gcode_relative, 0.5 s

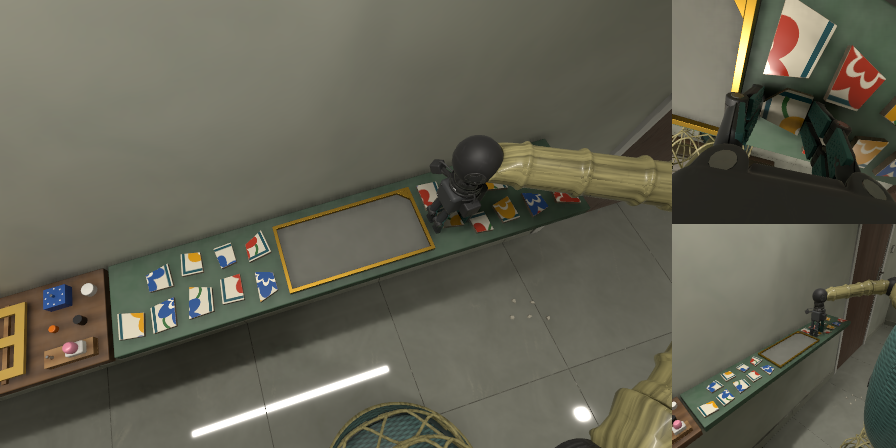R 592 -325 21, 0 0 -100, -4 -100 0, 60. Base. Camera 320 42 856, 39 -13 -91, -39 -92 -4

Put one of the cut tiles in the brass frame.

G91 G1 X0.4 Y0.1 Z4.5 A0.0 B0.0 C0.0 S51.3
